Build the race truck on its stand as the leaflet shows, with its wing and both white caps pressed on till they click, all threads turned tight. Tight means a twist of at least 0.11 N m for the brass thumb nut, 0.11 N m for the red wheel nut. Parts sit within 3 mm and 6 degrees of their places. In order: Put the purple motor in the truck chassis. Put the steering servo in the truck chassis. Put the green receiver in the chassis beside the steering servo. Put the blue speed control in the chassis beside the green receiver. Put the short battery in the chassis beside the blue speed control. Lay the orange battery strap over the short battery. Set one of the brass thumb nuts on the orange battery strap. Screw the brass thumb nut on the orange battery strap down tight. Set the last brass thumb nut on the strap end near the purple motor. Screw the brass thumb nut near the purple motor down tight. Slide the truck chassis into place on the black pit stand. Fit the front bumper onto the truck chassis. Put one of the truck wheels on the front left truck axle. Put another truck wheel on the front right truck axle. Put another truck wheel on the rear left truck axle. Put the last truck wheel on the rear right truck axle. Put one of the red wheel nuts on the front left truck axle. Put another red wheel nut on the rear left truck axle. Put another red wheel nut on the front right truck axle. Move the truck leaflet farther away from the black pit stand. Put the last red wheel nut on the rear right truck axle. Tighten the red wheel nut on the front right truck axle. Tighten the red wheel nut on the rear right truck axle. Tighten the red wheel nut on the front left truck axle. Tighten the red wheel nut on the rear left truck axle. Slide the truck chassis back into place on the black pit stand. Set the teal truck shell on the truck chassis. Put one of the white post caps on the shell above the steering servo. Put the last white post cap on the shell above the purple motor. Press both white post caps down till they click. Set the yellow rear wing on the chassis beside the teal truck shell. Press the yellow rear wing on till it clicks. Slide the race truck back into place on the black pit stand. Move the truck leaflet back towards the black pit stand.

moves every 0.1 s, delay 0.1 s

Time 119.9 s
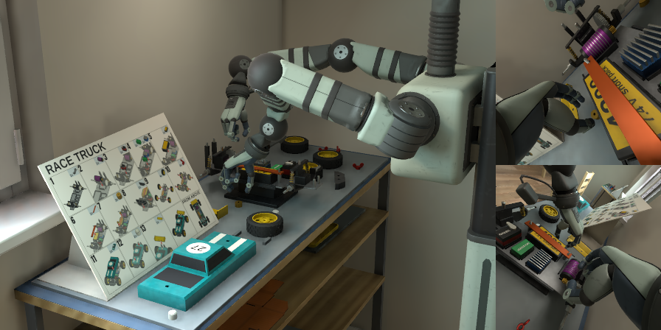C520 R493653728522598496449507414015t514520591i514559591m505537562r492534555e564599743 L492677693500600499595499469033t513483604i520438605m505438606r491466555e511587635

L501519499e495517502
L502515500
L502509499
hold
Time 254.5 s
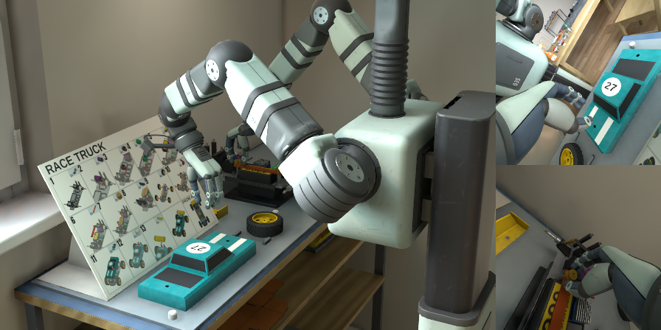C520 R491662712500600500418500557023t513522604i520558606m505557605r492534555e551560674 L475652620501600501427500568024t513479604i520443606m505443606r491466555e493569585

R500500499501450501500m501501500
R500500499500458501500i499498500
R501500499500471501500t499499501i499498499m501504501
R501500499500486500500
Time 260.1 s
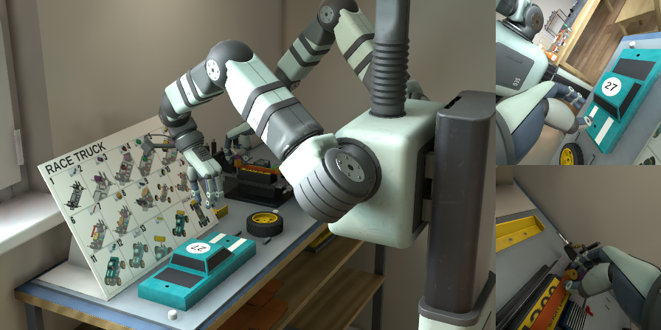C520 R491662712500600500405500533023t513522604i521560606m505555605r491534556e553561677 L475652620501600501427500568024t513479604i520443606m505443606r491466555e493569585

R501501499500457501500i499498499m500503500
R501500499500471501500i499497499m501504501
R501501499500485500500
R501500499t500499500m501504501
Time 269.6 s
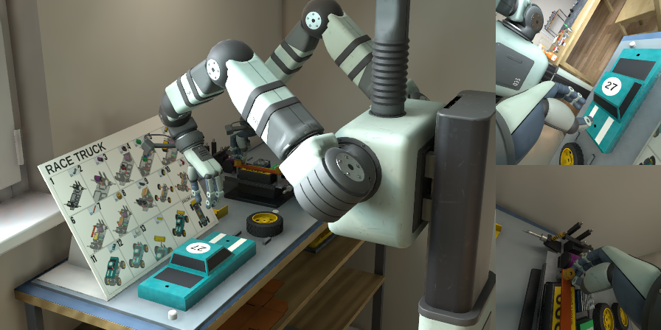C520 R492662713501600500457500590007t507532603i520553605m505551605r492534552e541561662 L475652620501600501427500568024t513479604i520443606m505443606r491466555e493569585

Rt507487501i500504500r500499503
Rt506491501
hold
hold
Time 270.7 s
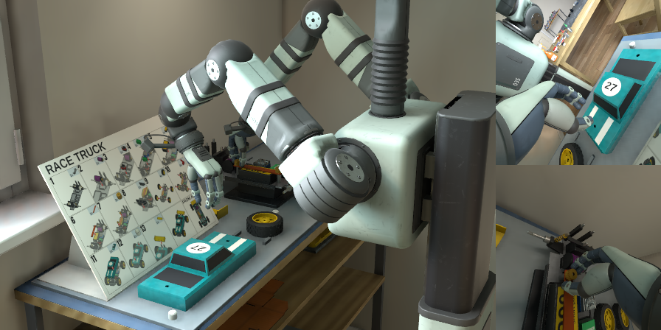C520 R491662711501600500456500590025t514519605i520556605m506557605r492534556e541561662 L475652620501600501427500568024t513479604i520443606m505443606r491466555e493569585

R500500501500481500500t497505499
R501500501500467500500t496505499i501504501
R502500501500455500500i501505501
R502500503500448500500t494505499
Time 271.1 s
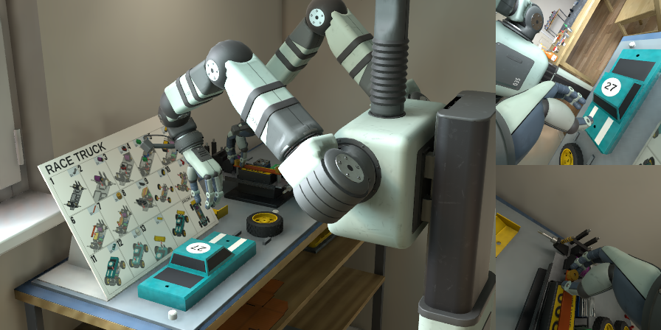C520 R491662711500600499430501571025t516520605i520557606m506557605r492534556e548559670 L475652620501600501427500568024t513479604i520443606m505443606r491466555e493569585

R503500504501446500500t492505499i500500499
R504500505501450501500t489504499i499498499
R504500506501458501500t486503499
R503500505501471501500t488500499i500499500
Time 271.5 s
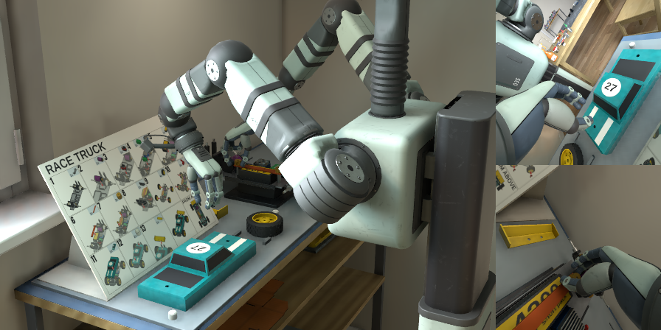C520 R491662711500600500400500508020t514525604i520559605m506557605r492534556e555565682 L475652620501600501427500568024t513479604i520443606m505443606r491466555e493569585

R502500501501486500500t494498499i500499500
Rt501497500m499502500
R501500499500499500500t505497501
hold
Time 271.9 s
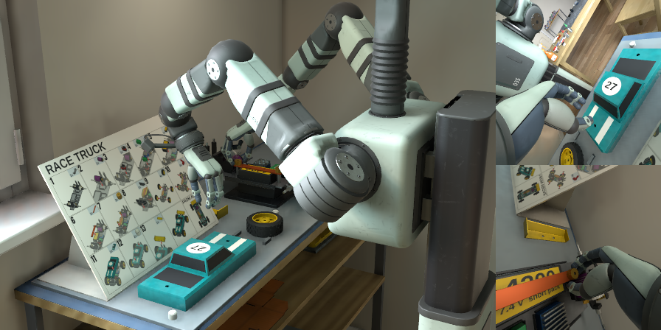C520 R491662712500600500401500490021t508523603i520558605m505557605r492534556e556567684 L475652620501600501427500568024t513479604i520443606m505443606r491466555e493569585

Rm500502501
Rt502503501i500497500m500498501
R500499499t501504500i500495500m500497501
Rt501505500i500495500m500496500
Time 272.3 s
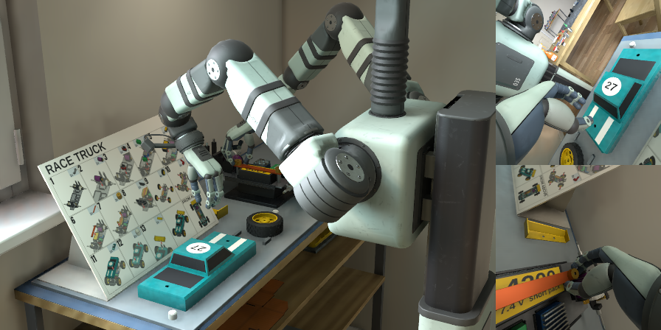C520 R491662712499600500401499489020t512523605i520556605m505556605r492534556e556567684 L475652620501600501427500568024t513479604i520443606m505443606r491466555e493569585

Rt500505500i500499500m500495500
Rt500502500i500501500m500499500
Rt501504499i499496499m500498499r500500499
Rt502510497i499492498m500495498r500500498
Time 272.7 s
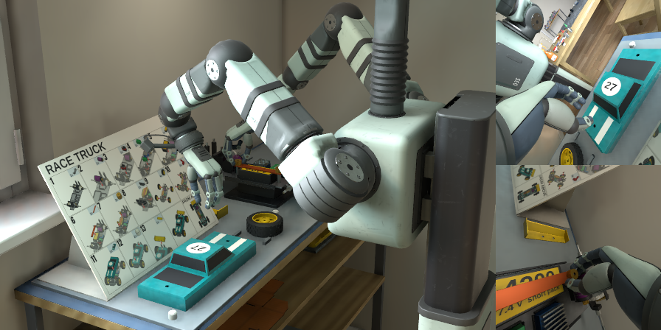C520 R491662712499600500401499489014t512527604i520554606m505553605r492534555e556567684 L475652620501600501427500568024t513479604i520443606m505443606r491466555e493569585

Rt502516493i498488496m499491496r500500497
Rt503517493
Rt504518493i498488496m500491496r500500498
R501499499500504500500m500492497r500500498
R500499499500512500500t504511497i499491498m500495499r500500498
R500499498500521500500r500500498
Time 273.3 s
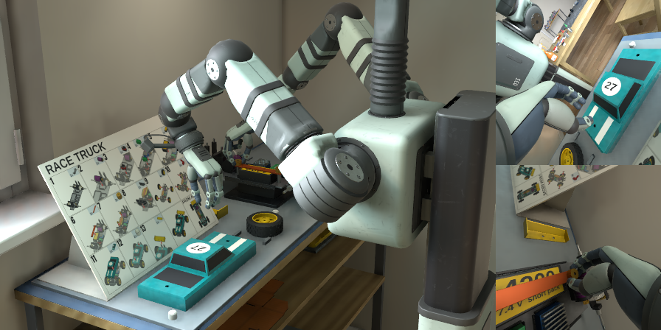C520 R491662712499600500400499493010t511529604i521553605m505551604r492534552e556566683 L475652620501600501427500568024t513479604i520443606m505443606r491466555e493569585

R500499498500527500500t505514496i498490497m500495498r500500498
R501499499500531500500t507516494i497490496m500494497r500500498
R501499499500533500500t510518493i497489496m500493496r500501498
R501499499500533499500
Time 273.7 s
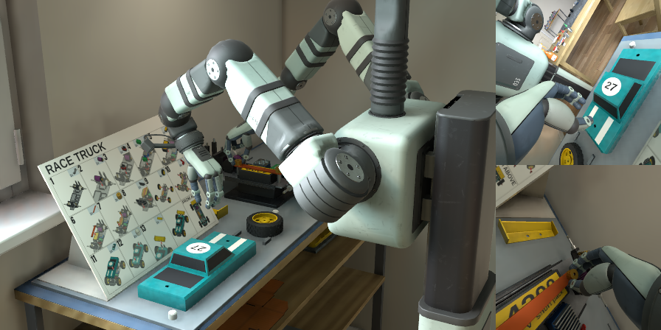C520 R491662712499600500405499532009t507529603i521552605m505550605r492534549e553561677 L475652620501600501427500568024t513479604i520443606m505443606r491466555e493569585

R500499497500533499500t512517494r500501499
R500499497500533500500t514516494i497489496m499493497r500501499
R501499497500532500500t509515495i498491497
R499499496500530500500t507513495i498490497m500496499r500501499
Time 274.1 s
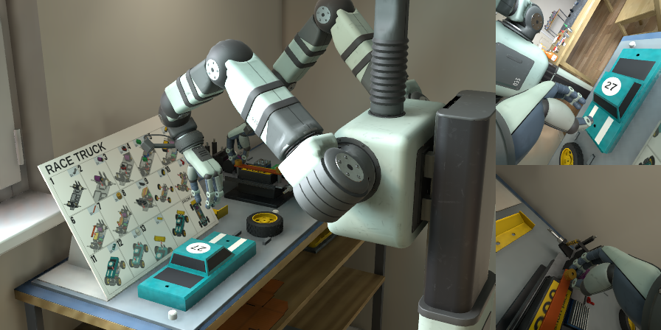C520 R492662713500600500430500572000t508536601i520550605m505545602r492535548e546559668 L475652620501600501427500568024t513479604i520443606m505443606r491466555e493569585

R498499495500525500500t506511496
R497499495500517500500i498490497m500496499
Rt507511496m499495498
R498499496t508511496i498490496
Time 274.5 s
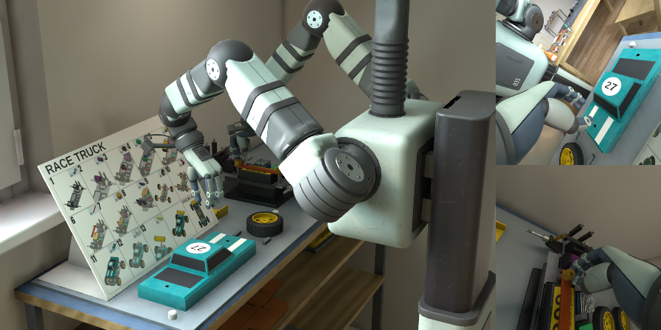C520 R492663713501600500456500590000t506537601i520549605m505546603r491536547e541561663 L475652620501600501427500568024t513479604i520443606m505443606r491466555e493569585

Rm500494498
Rt508511496
Rt508509497i498492497m500496498
Rt507499501i499499499m500502500r500499503
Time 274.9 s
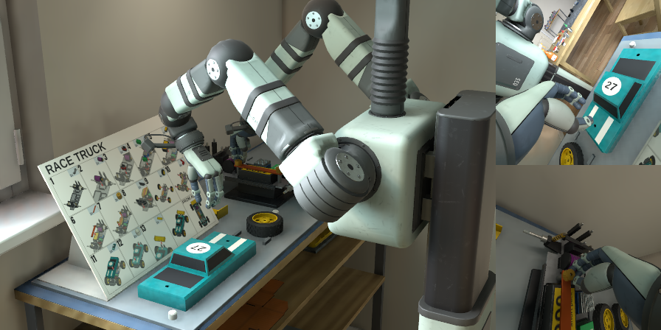C520 R492662713501600500456500590000t506537601i520548605m505545604r491536547e541561663 L475652620501600501427500568024t513479604i520443606m505443606r491466555e493569585

Rt507488503i500506500m500509501r500500506
Rt507485503i500508500m500511502r500498507
Rt508484502i500508500r500499506
Rt507488502i500504501r500499503
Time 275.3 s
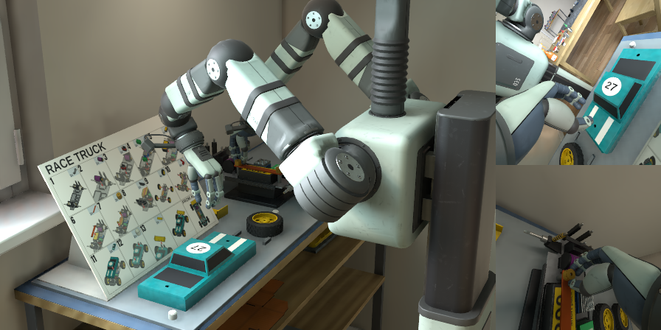C520 R492662712501600500456500590019t510524604i520555605m505556605r492534554e541560662 L475652620501600501427500568024t513479604i520443606m505443606r491466555e493569585

Rt506492501
Ri500503501
Rt501499500
Rt499501500
Ri501504501
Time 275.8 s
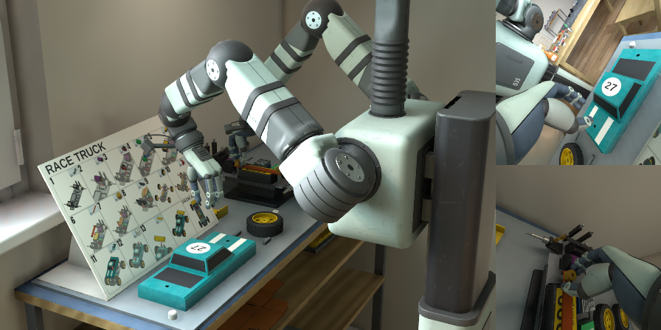C520 R492662712500600500456500590025t515518605i519555605m505557605r492534555e541560662 L475652620501600501427500568024t513479604i520443606m505443606r491466555e493569585

Rt499502500i501505501
Rt498503500
hold
Rt498503500i501506501
R500501499500493500500
R500501499500481500500
R500501499500467500500i501506500
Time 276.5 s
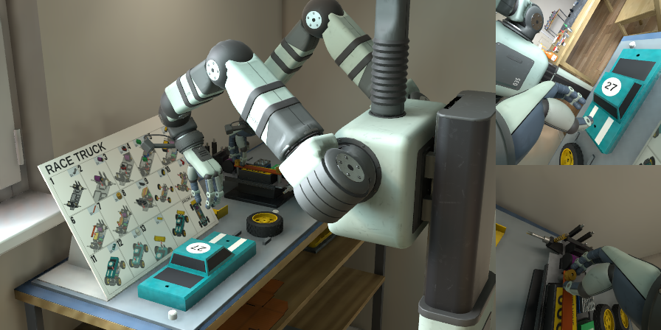C520 R492662712500600500450500587023t513521605i520556605m505557605r492534555e543560664 L475652620501600501427500568024t513479604i520443606m505443606r491466555e493569585

R499501499499455500500t499501499
R500501499499448500500t499500499
R500501500500446500500i501505501
R500500500500450501500t499499500i501503501
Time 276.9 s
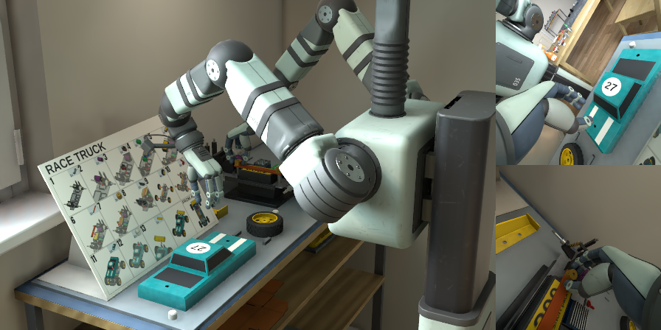C520 R491662712500600500409500541023t513523604i520560605m505556605r492534555e553561677 L475652620501600501427500568024t513479604i520443606m505443606r491466555e493569585

R500500499500457501500i500497500m501503501
R500500499500470501500t499499501i499496500m501505501
Rt500499501i499496500
R501499498500495500500m500507502
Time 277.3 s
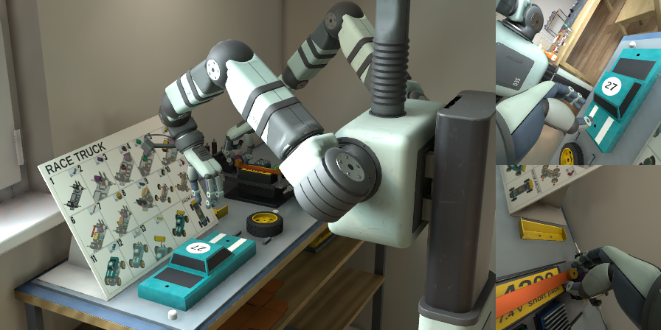C520 R491662712499600500400499491022t512521604i520559606m505554604r492534555e556567684 L475652620501600501427500568024t513479604i520443606m505443606r491466555e493569585

Rt501500500m500507502
R500500499m500507502
Rt501505500i500495500m500499501
R500500500t500506500i500494500m500497501
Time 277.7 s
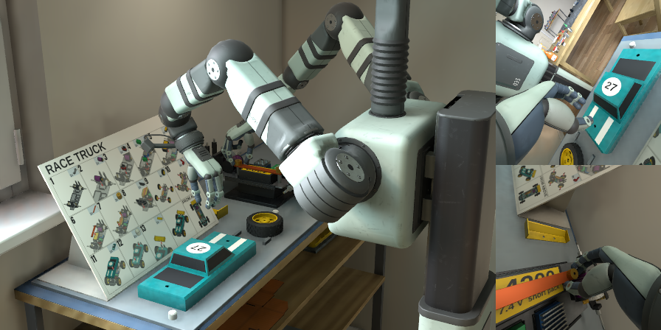C520 R491662712499600500401499489023t513521605i520557606m506557605r492534555e556567684 L475652620501600501427500568024t513479604i520443606m505443606r491466555e493569585

Ri500493500m500496501
Rt500505500i500498499m500495500
Rt500500499m500495500
Rt500502499i500496499m500499500
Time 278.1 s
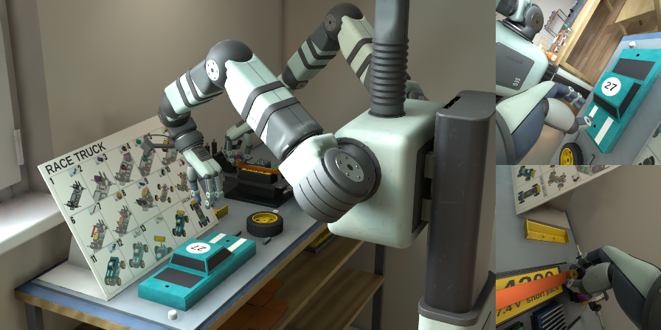C520 R491662712499600500401499489014t512526605i520553606m506552605r492534555e556567684 L475652620501600501427500568024t513479604i520443606m505443606r491466555e493569585

Rt501509497i499491498m499497498r500500499
Rt501516495i498488497m499494497r500500497
Rt502521493i497486496m499492496
Rr500500498
Rt503519493i497486495r500500498
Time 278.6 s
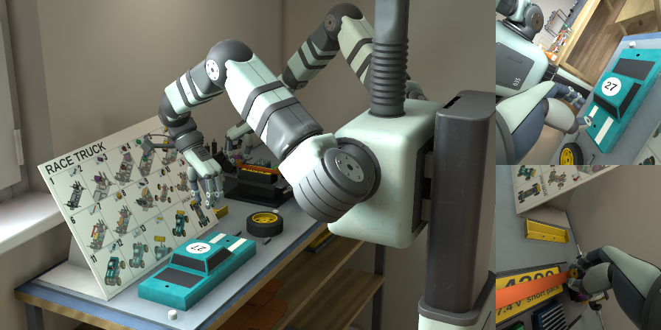C520 R491662712499600500401499489010t511529604i521553606m504550605r492534553e556567684 L475652620501600501427500568024t513479604i520443606m505443606r491466555e493569585

Rr500500498
R500499499501505500500r500500498
R500499499500512500500
R500499499500520500500t504518493r500500498
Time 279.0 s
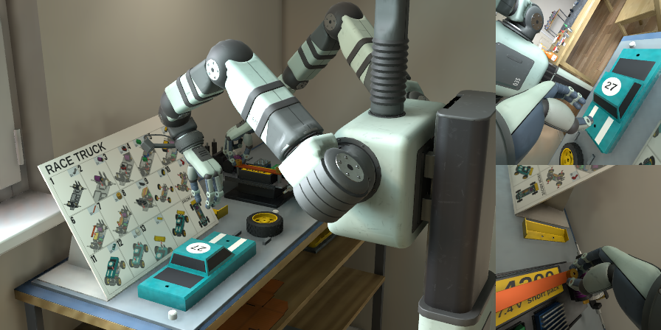C520 R491662712499600500400499497009t510529604i521552606m504549604r492534550e556566683 L475652620501600501427500568024t513479604i520443606m505443606r491466555e493569585

R500499499500527500500
R501500499501532500500
R501499499500533500500t509519493r500501498
R501499499500533499500
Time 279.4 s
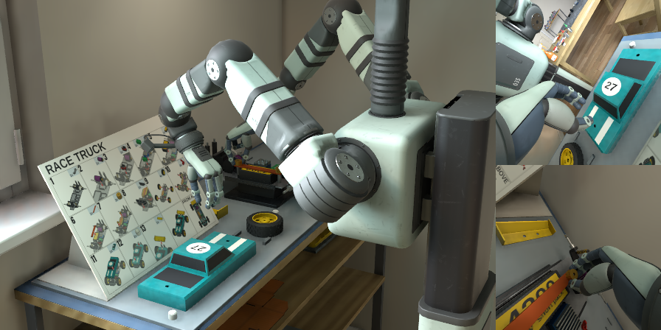C520 R491662712500600500408500538007t506530603i521551606m504547603r492534548e553561676 L475652620501600501427500568024t513479604i520443606m505443606r491466555e493569585

R500499498500532500500t512518494i497486495m500497499
R500499498500533500500
R500499498500533500500t509515494i497489496m500498499r500501500
R499499496500530500500t508514495i497487496m500496499
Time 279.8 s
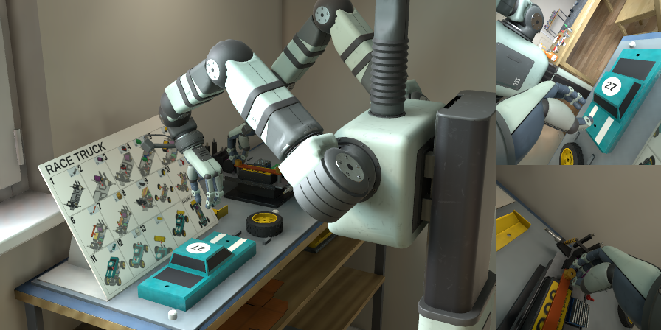C520 R492662713500600500434500575000t507536602i520550605m504546603r492535547e546559667 L475652620501600501427500568024t513479604i520443606m505443606r491466555e493569585

R498499495500525500500
R498499496500517500500m500495498
Rt509513495i498488496m500494498
R499499496499502500500
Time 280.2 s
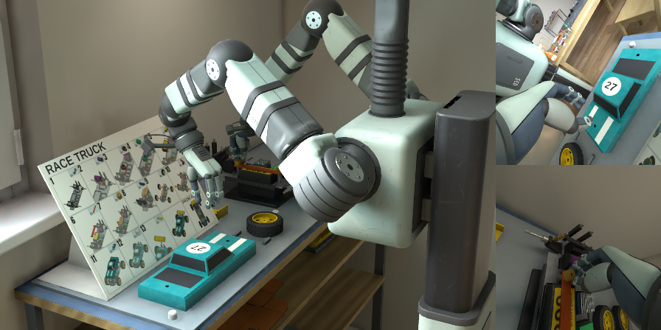C520 R492662713500600501456500590000t505537602i520548606m505545603r492536547e541561663 L475652620501600501427500568024t513479604i520443606m505443606r491466555e493569585

Rt509514495
hold
Rt509511496i498490496m500496498
Rt508501500i499497498m500502500r500499503
Rt507489502i500506499m501510501r500499504
Rt507485502i500509499m501512501r500497506
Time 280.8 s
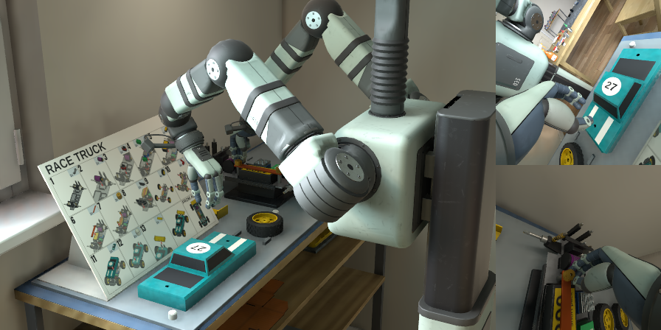C520 R492662713500600500456500590000t505535602i520549606m505547604r492535549e541560663 L475652620501600501427500568024t513479604i520443606m505443606r491466555e493569585

Rt508485502i500509500r500499506
Rt508488501i500505500
Rt506492501
Rt501499500
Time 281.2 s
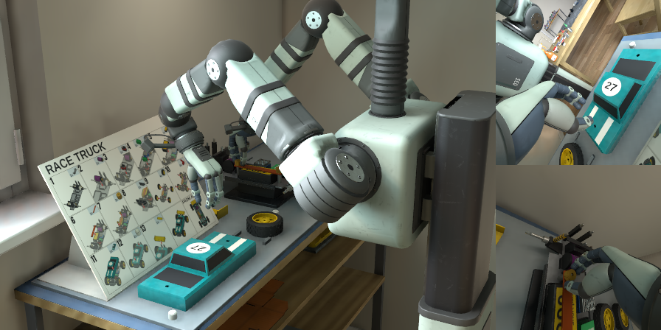C520 R491662712501600500456500590025t514519604i520556605m506558605r492534555e541560662 L475652620501600501427500568024t513479604i520443606m505443606r491466555e493569585

Rt498503500i500503501
hold
Ri500504501
Ri501504501
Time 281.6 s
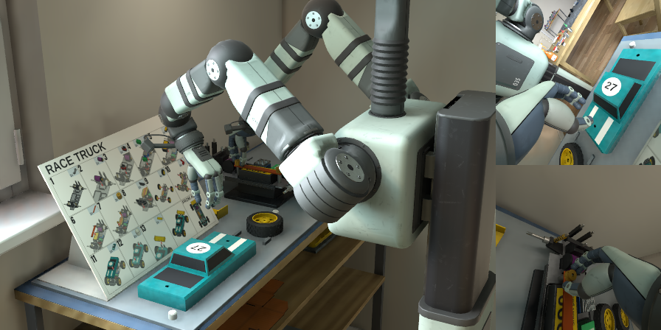C520 R491662712500600500456500590023t513521604i520556605m506558605r492534556e541560662 L475652620501600501427500568024t513479604i520443606m505443606r491466555e493569585

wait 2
Ri501505501
R500499499
R500491499
R500481500i501505501
R501475499i500502500
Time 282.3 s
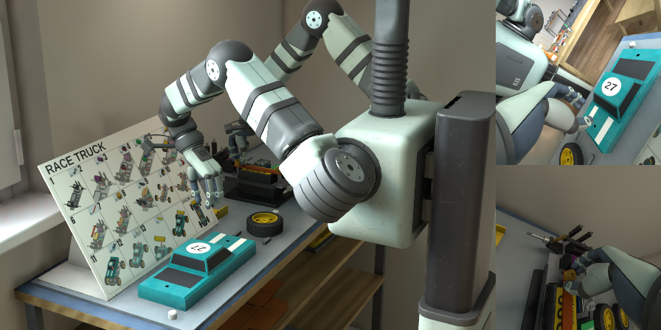C520 R491660712500600500456500590025t513521604i520560606m506558605r492534556e543558661 L475652620501600501427500568024t513479604i520443606m505443606r491466555e493569585

R501476498i500498500
R501485498
Ri500497499
R500499500
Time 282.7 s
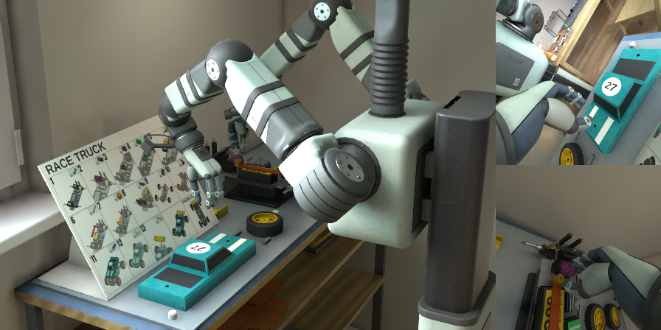C520 R491652712501600500456501590025t513521604i520559606m506558605r492534556e546555660 L475652620501600501427500568024t513479604i520443606m505443606r491466555e493569585

hold
R501499499500498500500
R501501498500485500500
R501503498500471501500
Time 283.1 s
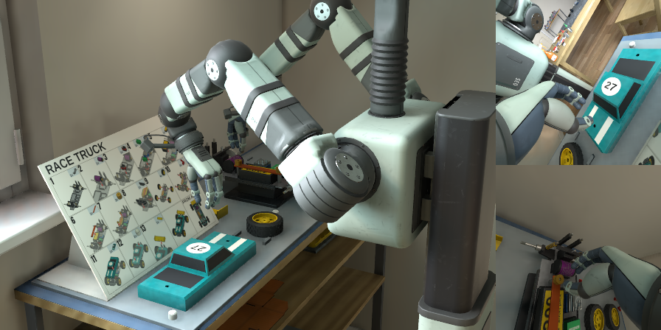C520 R491653712501600500453501588024t513521604i520557605m506558605r492534556e547555661 L475652620501600501427500568024t513479604i520443606m505443606r491466555e493569585

R501506499499459501500
R501507500499453501500
R501507500500450501500
R501506499501449501500
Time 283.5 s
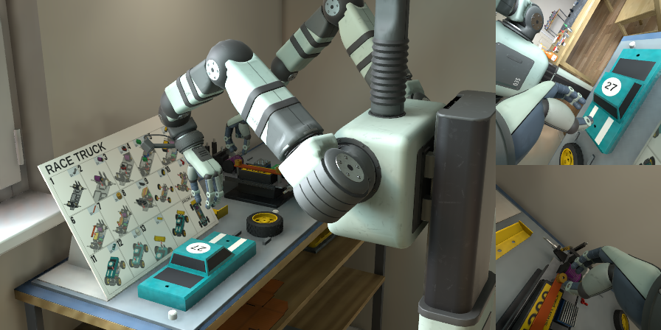C520 R491655712500600499416501555024t513521604i520557605m506558605r492534556e555556671 L475652620501600501427500568024t513479604i520443606m505443606r491466555e493569585

R500505498501451501500
R500506498500456500500
R501508499500473500500
R501510499500490500500
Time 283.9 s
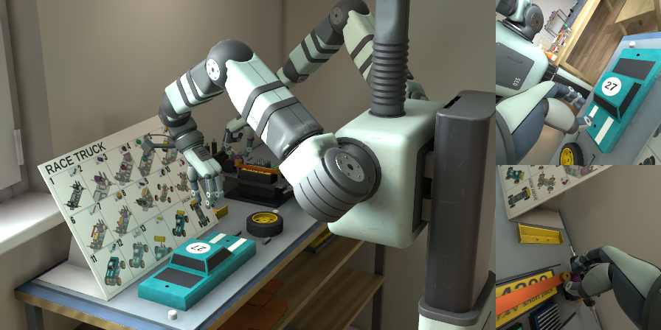C520 R491657712500600499401499489024t513521604i520557605m506558605r492534556e559565684 L475652620501600501427500568024t513479604i520443606m505443606r491466555e493569585

R500510498
R500508497
hold
R501501499
